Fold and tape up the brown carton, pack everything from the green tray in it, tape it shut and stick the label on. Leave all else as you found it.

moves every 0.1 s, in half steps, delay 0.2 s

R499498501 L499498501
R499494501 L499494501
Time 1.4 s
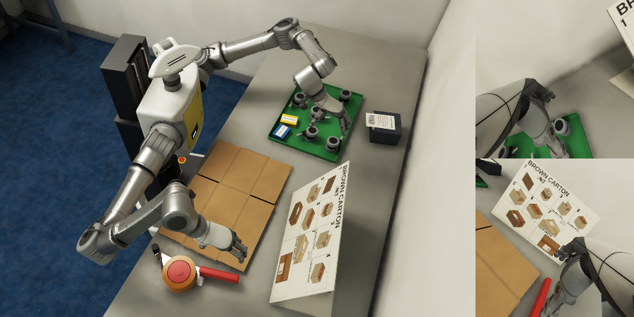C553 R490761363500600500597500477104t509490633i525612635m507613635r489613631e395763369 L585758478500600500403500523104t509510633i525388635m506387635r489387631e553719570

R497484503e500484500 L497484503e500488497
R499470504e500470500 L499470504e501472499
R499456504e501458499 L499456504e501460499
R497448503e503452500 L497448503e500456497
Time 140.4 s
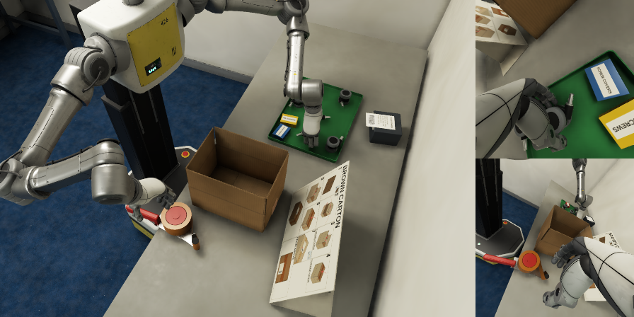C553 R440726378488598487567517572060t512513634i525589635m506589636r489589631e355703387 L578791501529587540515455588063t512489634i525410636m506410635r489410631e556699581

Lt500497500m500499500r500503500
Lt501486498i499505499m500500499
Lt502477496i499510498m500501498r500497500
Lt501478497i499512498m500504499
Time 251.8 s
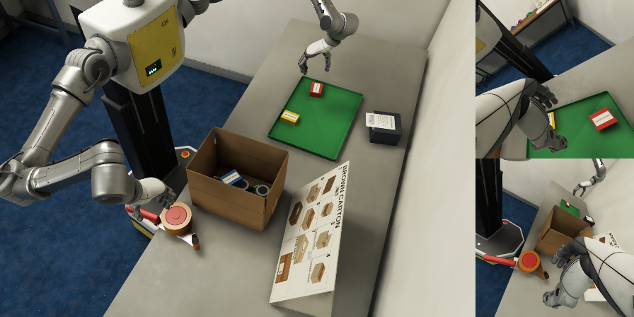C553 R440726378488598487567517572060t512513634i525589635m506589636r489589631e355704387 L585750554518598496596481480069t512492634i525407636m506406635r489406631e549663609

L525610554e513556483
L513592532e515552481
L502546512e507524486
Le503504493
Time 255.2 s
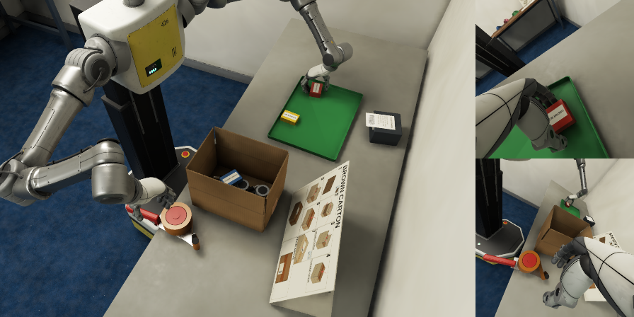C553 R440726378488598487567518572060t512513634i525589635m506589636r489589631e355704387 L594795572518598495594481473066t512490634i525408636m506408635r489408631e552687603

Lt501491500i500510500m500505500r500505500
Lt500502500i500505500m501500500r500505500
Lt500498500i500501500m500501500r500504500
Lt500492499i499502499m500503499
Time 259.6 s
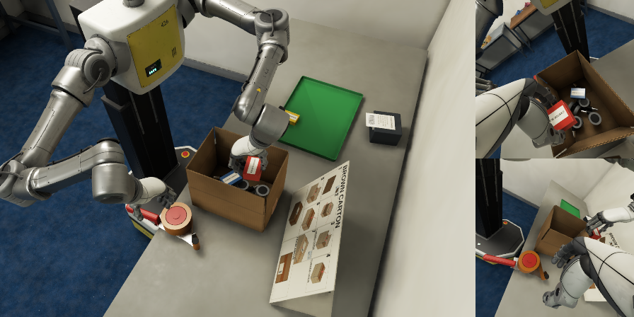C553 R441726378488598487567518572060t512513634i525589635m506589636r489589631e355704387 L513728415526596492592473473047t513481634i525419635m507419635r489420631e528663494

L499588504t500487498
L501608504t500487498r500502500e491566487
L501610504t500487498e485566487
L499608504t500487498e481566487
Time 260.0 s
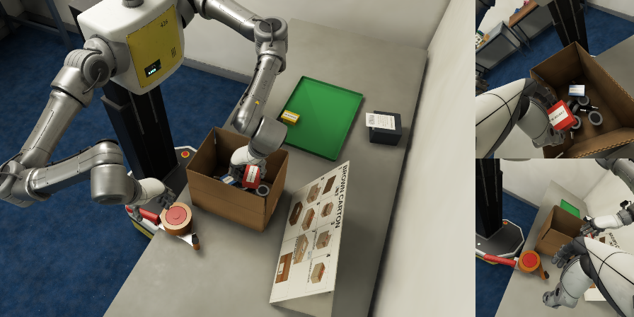C553 R440726378488598487567517572060t512513634i525589635m506589636r489589631e355704387 L513741415526596493592473473047t513481634i525419635m507419635r489419631e528670493

L499602504t500487498e477566486
L496586503t500487498e475560489
L499572504t500487498e475550489
L501554504t500487498
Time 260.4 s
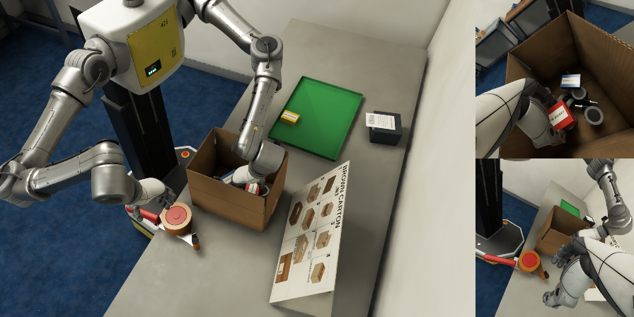C553 R440726378488598487567517572060t512513634i525589635m506589636r489589631e355704387 L513762415526596493592473473047t513481634i525419635m507419635r489419631e525684491

L499540504t500487498
L499532504t500487498
L498524502t500487498
L499514504t500487498
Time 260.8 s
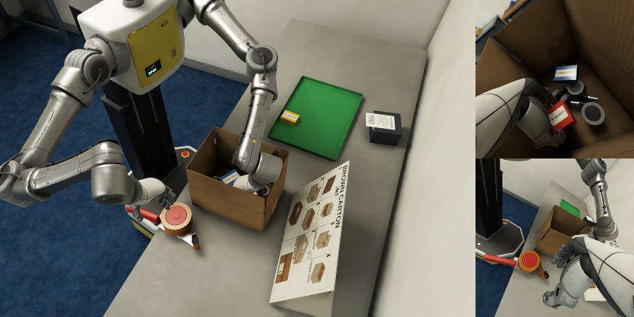C553 R440726378488598487567517572060t512513634i525589635m506589636r489589631e355704387 L513777415526596493592473473047t513481634i525419635m507419635r489419631e521692490

Lt500487498
Lt500487498
Lt500487498
Lt500487498
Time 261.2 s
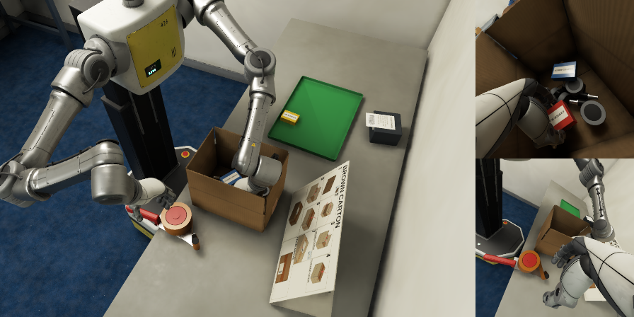C553 R440726378488598487567517572060t512513634i525589635m506589636r489589631e355704387 L513780415526596492592473473047t513481634i525419635m507419635r489419631e520695490

Lt500487498
L499496504t500487498
L499496506t500487498
Lt500487498
Lt500487498
Lt500487498
Lt500487498
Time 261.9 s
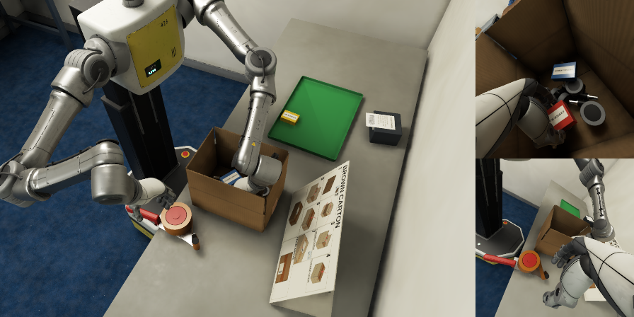C553 R440726378488598487567517572060t512513634i525589635m506589636r489589631e355704387 L513780415526596492592473473047t513481634i525419635m507419635r489419631e520695490

Lt500493500i500504500m500502500r500501500
L499496504t500501500i500501500m500501500r500501500
L499494504i500499500m500499500r500499500
L499490504
L499476504t500499500i500499500m500498500r500498500
L501452504t500501500i500499500r500498500
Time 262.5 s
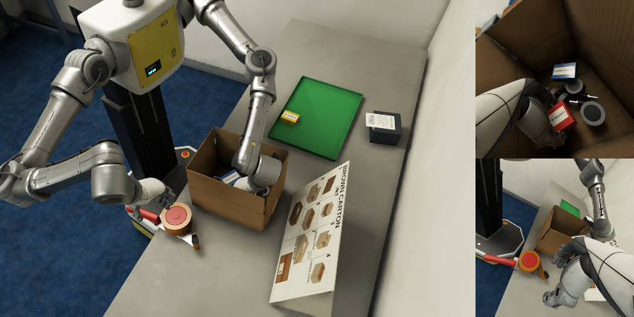C553 R440726378488598487567517572060t512513634i525589635m506589636r489589631e355704387 L513779415526596492592473473050t513484634i525418636m507418636r489419631e521695490

L499426504t499505500i500494500m500495500r500495500e515454501
L499404504t499507500i500491500m500492500r500490500e517440503
L501386504500498500500t499507500i500491500m500491500r500490500e515434503
L504376507500496500500e518430511
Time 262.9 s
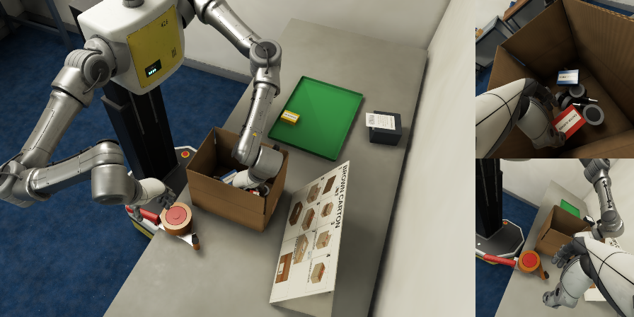C553 R440726378488598487567517572060t512513634i525589635m506589636r489589631e355704387 L513770415526596492592472473054t513485634i525415636m507415636r489416631e524688491

L514382528498490502500e536432529
L531402561499482504500e562440567
L548424588497474505500e578446595
L556450607497468505500e580462613
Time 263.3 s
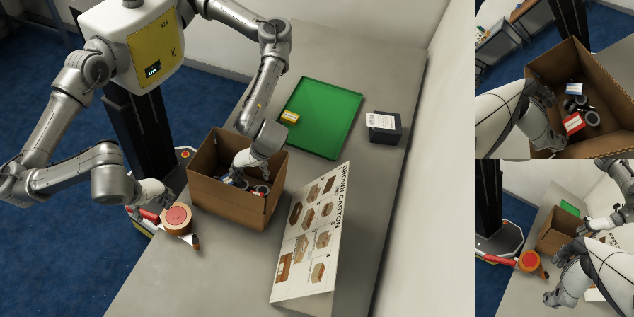C553 R440726378488599487567517572060t512513634i525589635m506589636r489589631e355704387 L515742419527596492594472478069t512491634i525406636m507406636r489406631e531672497

L560468615497464507500e574476624
L560480616495464507500e564482634
L560490616495462507500e552488638
L559500619495460507500e540494639
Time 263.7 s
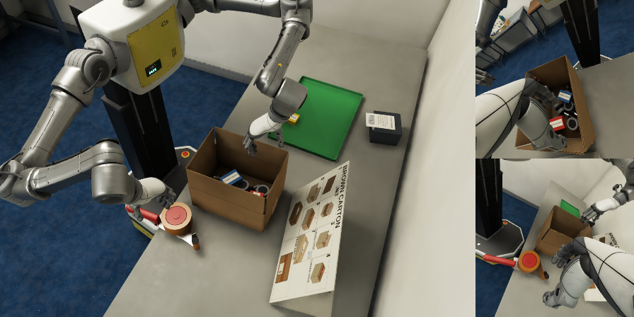C553 R440726378488598487567517572060t512513634i525589635m506589636r489589631e355704387 L527732441525597495597475502069t512491634i525406636m507406636r489406631e549662522

L557514621495458507500e529498643
L553528620495458507500
L548540615497460507500
L541552612495460505500
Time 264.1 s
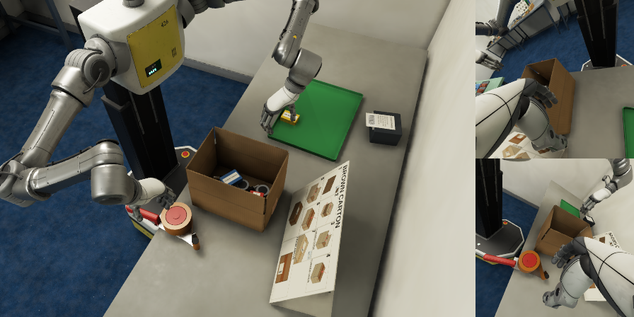C553 R440726378488599488567517572060t512513634i525589635m506589636r489589631e355704387 L538732464522597497594480529069t512491634i525406636m507406636r489406631e558659554

L537560611495460505500e488516621
L533562612495462505500e480512612
L528562611495462505500e474512603
L526564611495464505500
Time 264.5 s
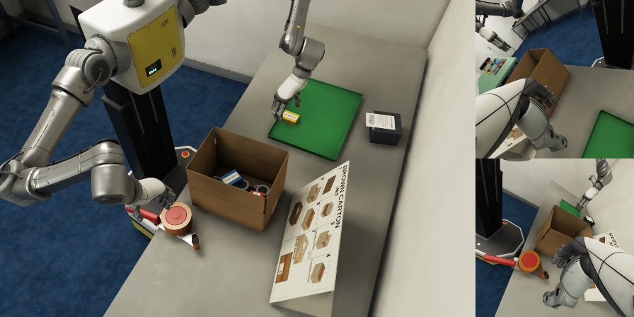C553 R440726378488598487567517572060t512513634i525589635m506589636r489589631e355704387 L548745491518598500579486560069t512491634i525406636m507406636r489406631e557662583

L526568609495468505500
L526574607497470505500
L523582593498474502500
L517596576498480500500
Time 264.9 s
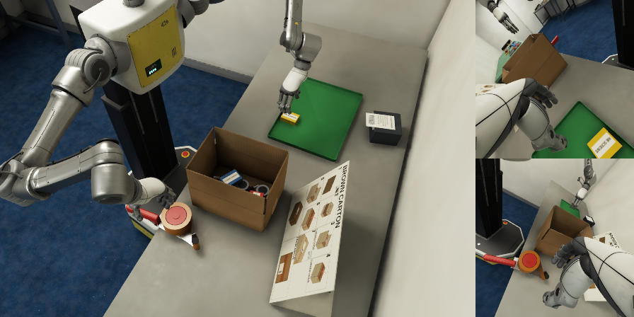C553 R440726378488598487567517572060t512513634i525589635m506589636r489589631e355704387 L554760515513599500561492579069t512491634i525406636m507406636r489406631e550665606

L511578553498490500500e496526511
L503538526500496500500
hold
hold
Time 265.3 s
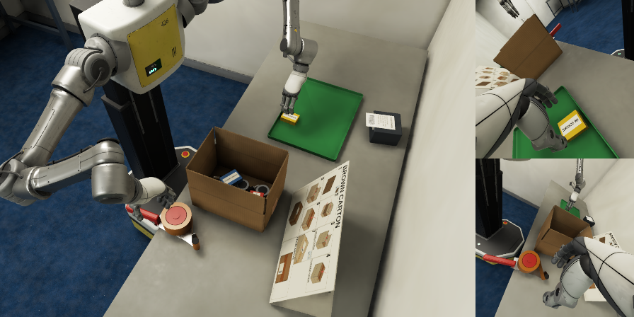C553 R441726378488598487567518572060t512513634i525589635m506589636r489589631e355704387 L558777530512599500551494586069t512491634i525406636m507406636r489406631e546671615

hold
hold
L500500500
L500500498
hold
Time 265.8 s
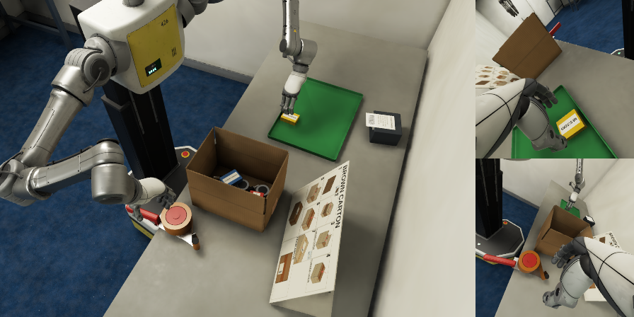C553 R440726378488598487567517572060t512513634i525589635m506589636r489589631e355704387 L558777530512599501550493586069t512491634i525406636m507406636r489406631e546671615

hold
hold
L498532500500498500500
L500564500500496500500
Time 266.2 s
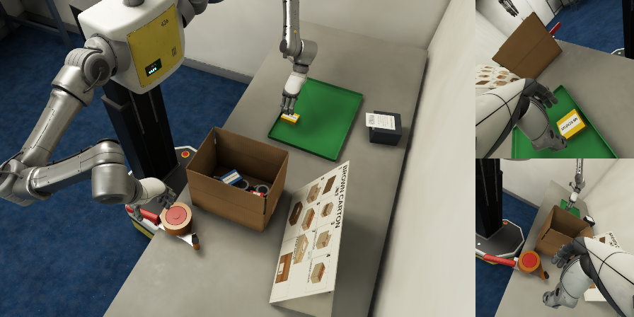C553 R440726378488598487567517572060t512513634i525589635m506589636r489589631e355704387 L558777529512599501550493586069t512491634i525406636m507406636r489406631e546671614

L500568500
L498554500
L496542503
L496532503
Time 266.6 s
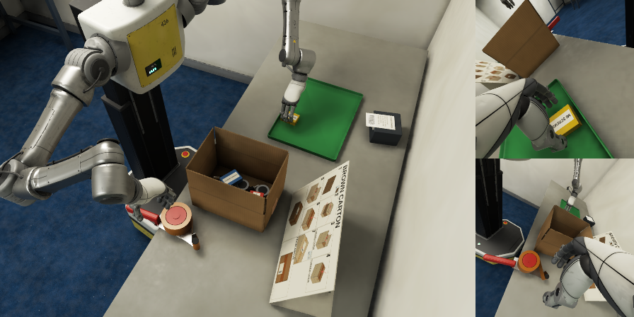C553 R441726378488598487567518572060t512513634i525589635m506589636r489589631e355704387 L558790529512599501549493587069t512491634i525406636m507406636r489406631e548678611

L498518502
L498504500
Li499500500
hold
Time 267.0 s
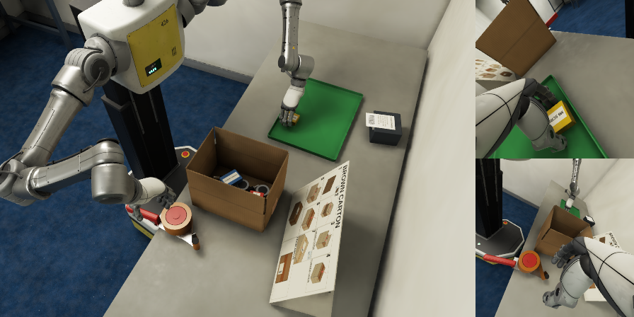C553 R440726378488598487567517572060t512513634i525589635m506589636r489589631e355704387 L558795529512599501549493587069t512491634i525406636m507406636r489406631e549683610

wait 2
Lt501497500i500502500m500503500r500503500
Lt501494500i500506500m500507500r500507500
Lt502491500i500509500m500510500r500509500
Lt502490500i500511500m500511500r500510500
Lt502490500i500510500m500505500r500505500
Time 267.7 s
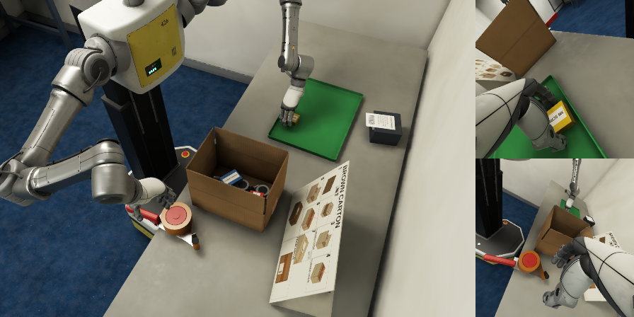C553 R440726378488598487567517572060t512513634i525589635m506589636r489589631e355704387 L558795529512599501549493587064t512489634i524409636m507410636r489409631e549683610

Lt500497500i500505500m500505500r500505500
Lt500500499i500501500m500502500r500506500
Lt500494499i500503499m500503499
Lt501487499i500505499m500503499r500501500
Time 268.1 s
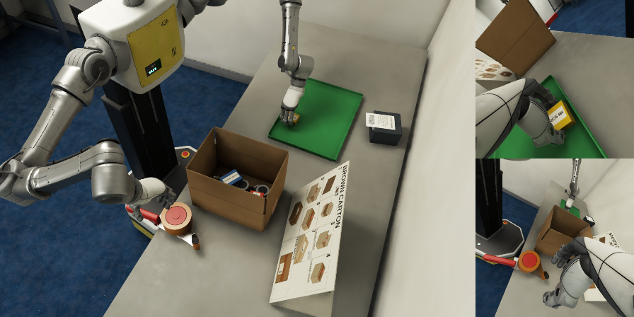C553 R440726378488598487567517572060t512513634i525589635m506589636r489589631e355704387 L558796529512599501549493587048t513482634i525418636m507418636r489418631e549683610

Lt501486498i500506499r500501499
L498488500t501485498i500508499m500504499r500502499
L498466500t501486498m500505499r500502499e500476502
L498438498t501486498
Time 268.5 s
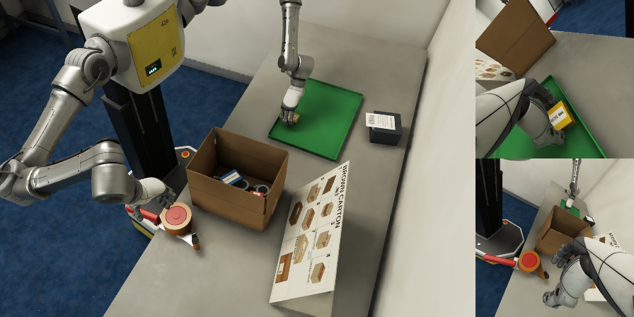C553 R440726378488598487567518572060t512513634i525589635m506589636r489589631e355704387 L558796529512599501549493587046t513482634i525420635m507419636r489420632e549683610

L496416493t501487498r500501500
L490402480500498500500t501487498
L479394455502496502500t501486498
L470396431504496501500t501486498
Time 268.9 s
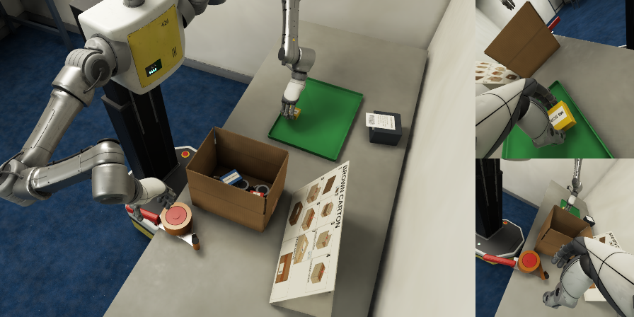C553 R441726378488598487567518572060t512513634i525589635m506589636r489589631e355704387 L558784528512599501549493587046t513481634i525420635m507420636r489420631e548675613

L463404416505496503500t501486498i499508499e519468462
L459410408503496504500t501486498
L456416405502496502500t501486498
L454422405504494501500t501486498
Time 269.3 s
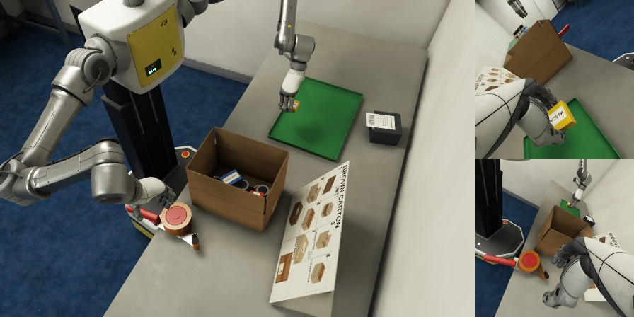C553 R440726378488598487567518572060t512513634i525589635m506589636r489589631e355704387 L552761515511599504546491588046t513481634i525420636m507419636r489419631e549666610

L454426401505494503500t501486498
L451430400503496504500t501486498e526478405
L449434398502496502500t501486498
L445440397502494502500t501486498
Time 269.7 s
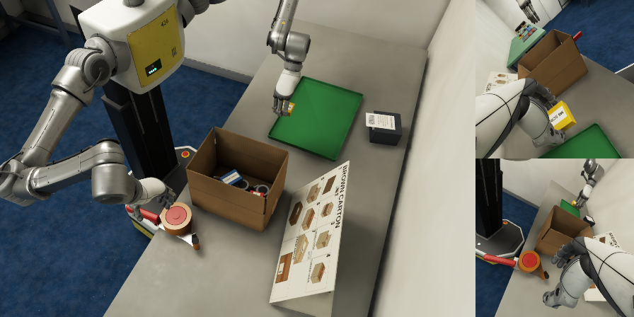C553 R440726378488598487567518572060t512513634i525589635m506589636r489589631e355704387 L542744494510599508543489590046t513481634i525420636m507419636r489419631e555663594

L438446396502494502500t501486498
L429456400502496502500t501486498e503484381
L420470404502496502500t501486498e496490378
L409482412502496502500t501486498e488498378
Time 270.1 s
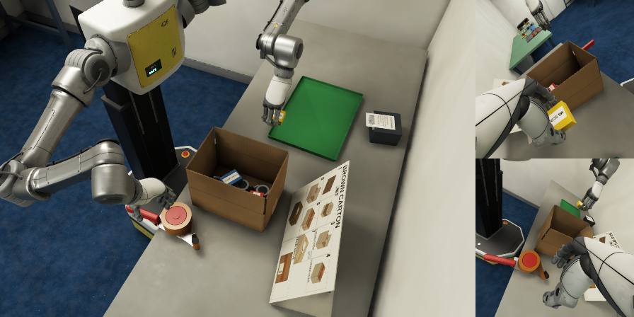C553 R440726378488598487567518572060t512513634i525589635m506589636r489589631e355704387 L530731470508599511539486591046t513481634i525420636m507419636r489419631e558659570

L397490423500496502500t501486498e481502384
L389498433t501486498e473508387
L383506438498498500500t501486498e467514388
L407506453t501486498
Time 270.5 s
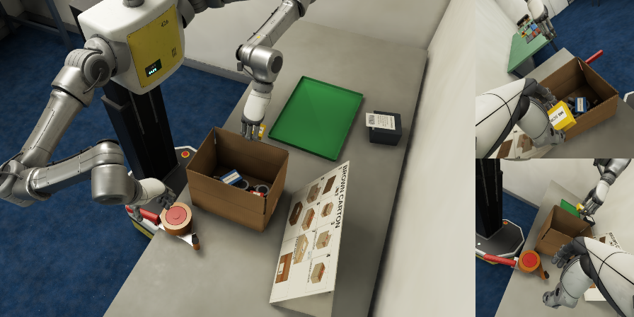C553 R440726378488598487567518572060t512513634i525589635m506589636r489589631e355704387 L511727450506599515537484592046t513481634i525420636m507419636r489419631e556656544

L453502481t501486498
L490500500
hold
hold
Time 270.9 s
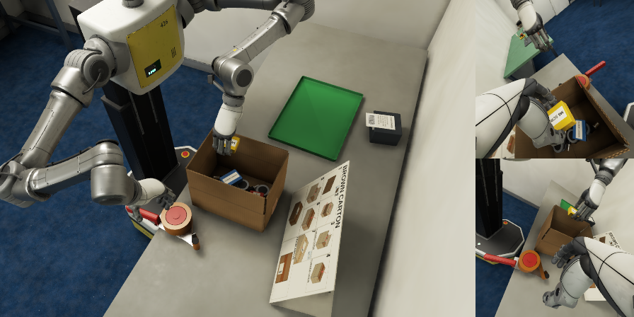C553 R440726378488598487567517572060t512513634i525589635m506589636r489589631e355704387 L492728439506599515536484592046t513481634i525420636m507419636r489419631e550658526

hold
L499542504500502500500
L499588506
L502606508500502502500
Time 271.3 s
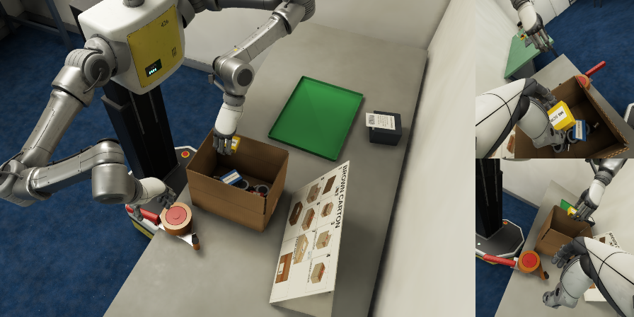C553 R441726378488598487567518572060t512513634i525589635m506589636r489589631e355704387 L492728440506599514536485592046t513481634i525420636m507419636r489419631e551659526

L503602505
L501598504
L497592505e492568491
L497578505
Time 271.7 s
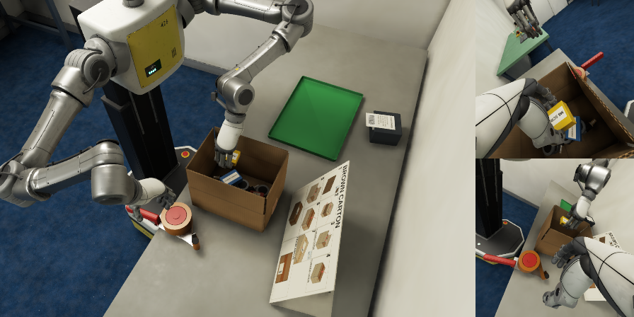C553 R440726378488598487567517572060t512513634i525589635m506589636r489589631e355704387 L492749440505599515537484592046t513481634i525420636m507419636r489419631e551675525

L499560504
L499548504
L500538502
L500530502
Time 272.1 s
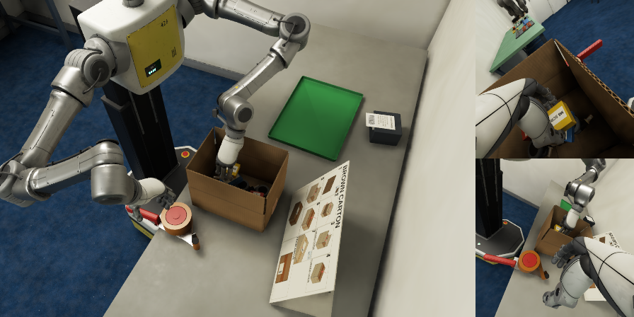C553 R440726378488598487567517572060t512513634i525589635m506589636r489589631e355704387 L492765441505599515537484592046t513481634i525420636m507419636r489419631e550688525

L499524504
L498512502
L498502502
hold
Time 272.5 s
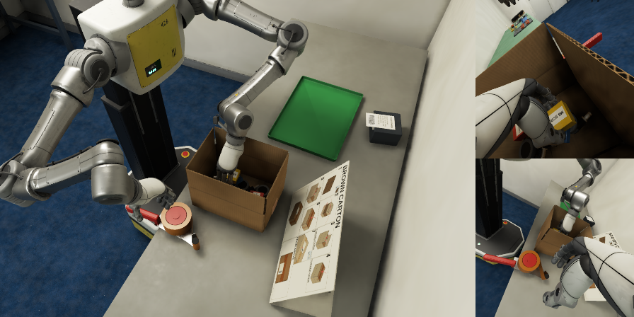C553 R440726378488598487567517572060t512513634i525589635m506589636r489589631e355704387 L492774441505599515537484592046t513481634i525420636m507419636r489419631e549694525

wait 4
L501496504
hold
hold
hold
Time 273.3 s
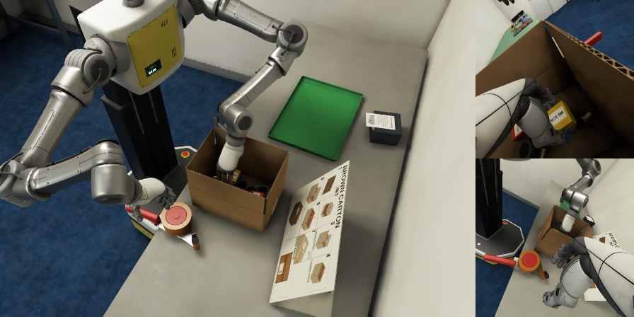C553 R440726378488598487567517572060t512513634i525589635m506589636r489589631e355704387 L492775441505599514537485592046t513481634i525420636m507419636r489419631e549695525

R497484507t499496500i500503500m500503499r500504500 Lt501493499i499504499m500502499r500501500
R496474509502498500500t499493500i500507500m500507500r500507500e493466493 Lt500501500i500501500m500501500r500501500
R491480518502498498500t498490500i500510500m500510500r500510500e485460497 Li500499500m500499500r500499500
R489492525502498498500t498490500i500510500m500510500r500510500e478478504 L499496504
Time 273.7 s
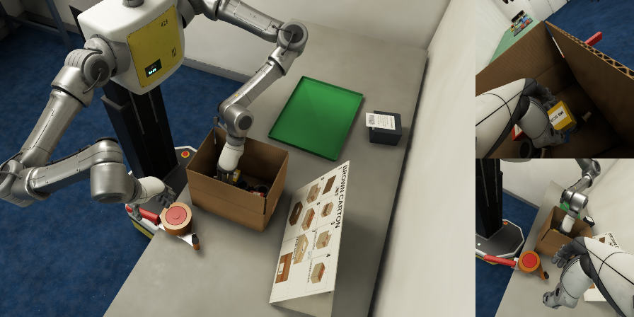C553 R440724378488599488567517572064t512511634i525591635m506591635r489592632e355703387 L492775441505599514537485592046t513482634i525420636m507419636r489419632e549695525

R487506527504498497500t498490500i500510500m500510500r500511500e483496507 L499492504t500499500i500499500m500498500r500498500
R487514525504496497500t498490500i500508501m500510500r500511500e485510509 L498484502t500501500i500499500r500498500
R488518523504496497500t499490499i500510500m500510500r500510500 L500440502t499504500i500494500m500495500r500495500
R489520525504498497500t499494499 L500394502t499508500i500491500m500492500r500491500
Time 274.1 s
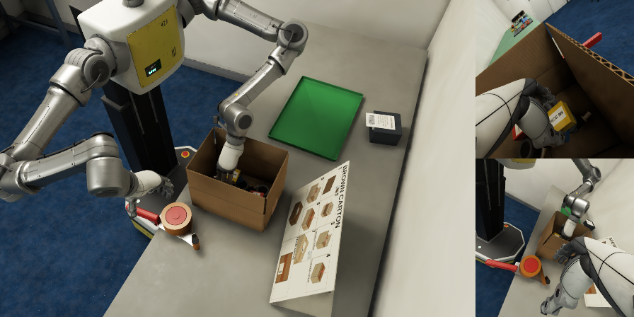C553 R438724383490599489566515574091t510498634i525605635m506604636r489605632e350698387 L492774441505599514537485592050t513483634i525418636m507417636r489418632e549694525

R489520525504498497500 L500374502502498498500t499509500i500489500m500490500r500489500e510396498
R489520525504496497500 L500378502502492500500t498510500i500490500m500490500r500489500e504398497
R488520523505496495500 L505396497504474501500t498510500i500490500m499489500r500490500
R488520523505496495500 L511420492507458503500t498510500i500490500m499489500r500490500
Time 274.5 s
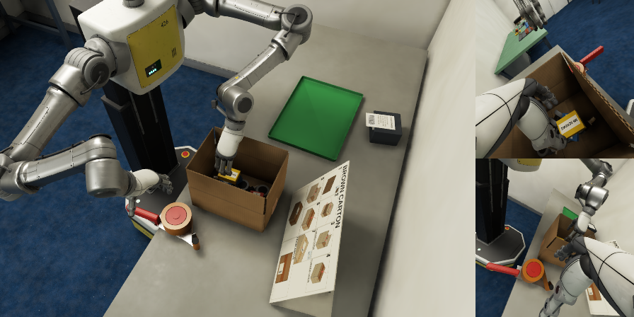C553 R436729388492599492564511576104t509490633i525611635m507612636r489613632e346701390 L492752441506599514536485592068t512492634i525407636m507408636r489407632e551680525

R488522523504496497500 L515438485509452502500t498510499i500490499m500489499r500489500
R490520522504496497500 L521448482509450502500t499510499i500492500m500490500r500489500
R490520522504496497500 L524456477506450501500t499510497i500490498m500490498r500490498
R489520525504496497500 L528462476506452501500t499510496i500490496m500490497r500490496
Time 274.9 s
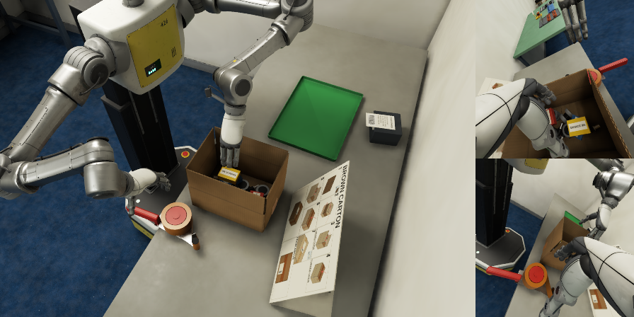C553 R433734392496600495562507578104t509490633i525611635m507612635r489613632e343706394 L495735438498598520506480598096t509505634i525394635m507394635r489393632e551666524

R489520525504498497500 L531466473506452501500t499510494i500490494m500489494r500490495
R488520523504498497500 L533472473506452501500t499511495i500491494m500489494r500490494e480470473
R490522522504496497500 L535480473509452502500t498512495i500486491m500489493r500491494e480478471
R490524520 L541488469506450501500t499511494i500487490m500489492r500489492e482490473
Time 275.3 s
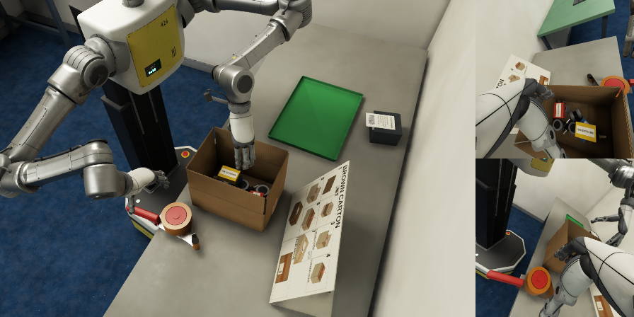C553 R431739397498600497560503580104t509490633i525611635m507612635r489613632e340710397 L501728432488597523470475592104t508518629i525382632m507380631r488380627e548661520

R491526518502498500500 L545498469506450501500t499511491i500487490m500489491r500489491
R493524518502498498500 L545508469506452501500t499512489i500489490m500490490r500489491
R495526513502498498500 L541526471506452501500t498517488i500489490m500490490r500490490
R496526509 L534538477506454501500r500493493
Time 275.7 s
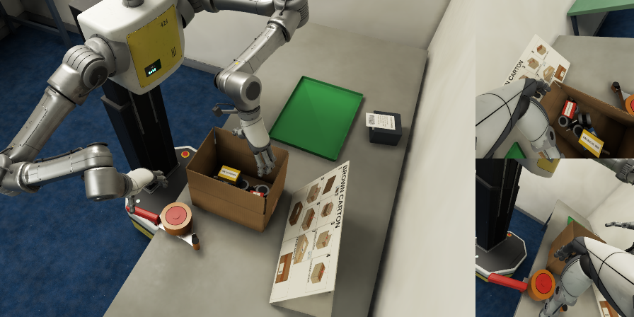C553 R429744400499600499559501581104t509490633i525611635m507612635r489613632e337713400 L508726426479595523443469576104t507523626i525368622m507367622r488368618e544657515

R497516507 L520528488504472499500r500496496
hold
hold
hold
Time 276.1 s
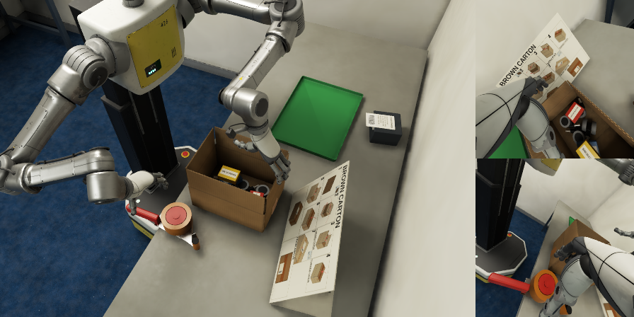C553 R429749402500600500558500581104t509490633i525611635m507612635r489613632e336717403 L515732420471594520423465553104t506539615i525358612m507358612r488358609e541661508

hold
hold
R500498500
R500498500
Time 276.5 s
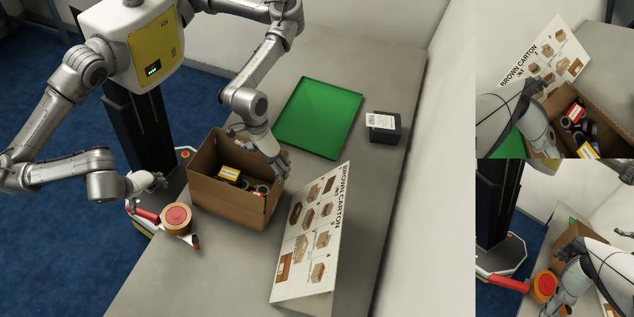C553 R429749402500600500558500581104t509490633i525611635m507612635r489613632e336717403 L515732420472594519422466553104t506539615i525357612m507357612r488357609e541661508

hold
hold
B500501500
B501509495
B502523487
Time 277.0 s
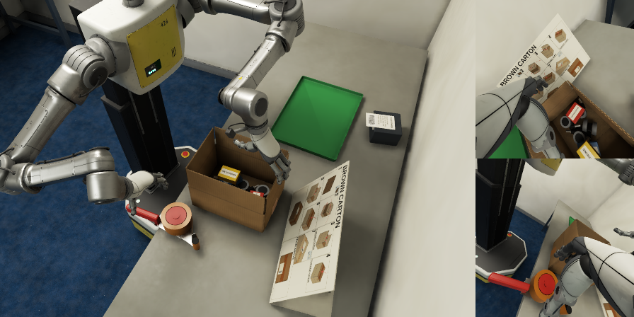C553 R429749402500600500558500581104t509490633i525611635m507612635r489613632e336716403 L515732420472594519423466553104t506539615i525357612m507357612r488357609e541661508

B503537479
B505548474
B506554471
B506553471
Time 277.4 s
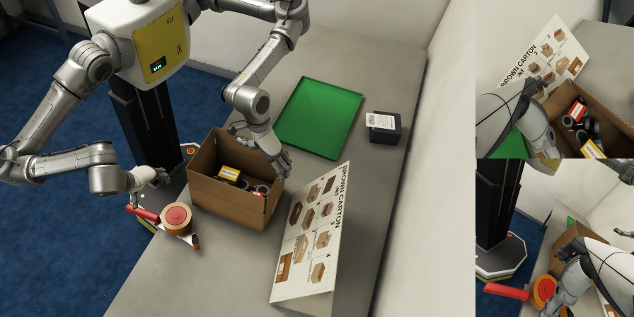C553 R430749409500600500562500579104t509490633i525611635m507612635r489613632e337716412 L518732424473594521425466557104t506539615i525357612m507357612r488357609e546661511

B505547474
B503536480
B502522488
hold
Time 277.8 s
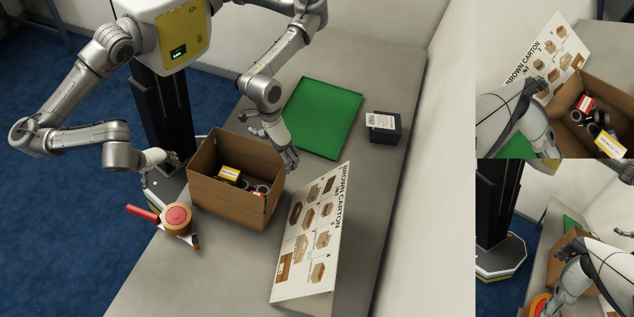C553 R436749425500600500568500573104t509490633i525611635m507612635r489613632e343717435 L525732432474594523430466563104t506539615i525357612m507357612r488357609e559661515

hold
L495500498
hold
hold
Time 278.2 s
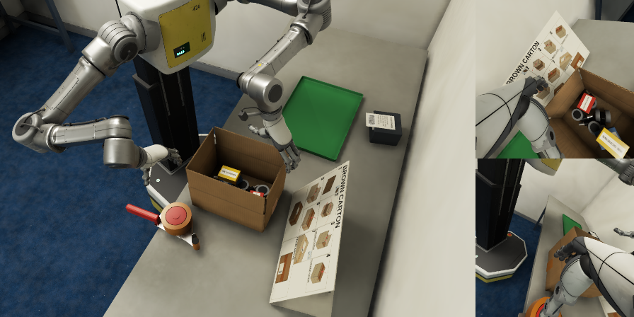C553 R436749426500600500569500572104t509490633i525611635m507612635r489613632e345717441 L525732432475594523431466564104t506539615i525357612m507357612r488357609e562661516

hold
hold
hold
hold
